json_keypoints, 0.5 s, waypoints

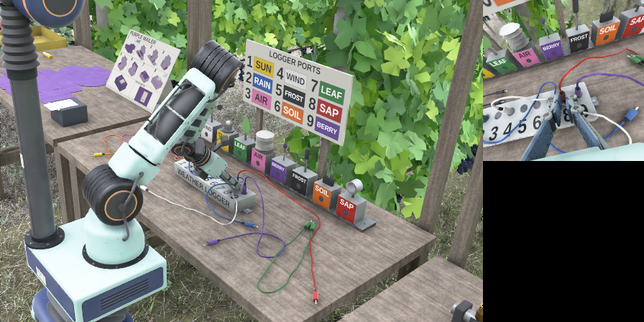R 549 190 71, 70 0 -71, -1 -100 -1, 11. Base. Camera -454 -942 922, 60 66 -45, 75 -65 5
{"arm": {"points": [465.5, 190.5, 156.8, 549.5, 205.9, 71.1, 549.2, 174.7, 70.8]}, "base": [0.0, 0.0, 0.000]}

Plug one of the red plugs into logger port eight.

{"arm": {"points": [464.9, 191.1, 159.2, 549.6, 211.6, 74.0, 549.1, 169.2, 73.9]}, "base": [-0.1, 0.0, 0.000]}
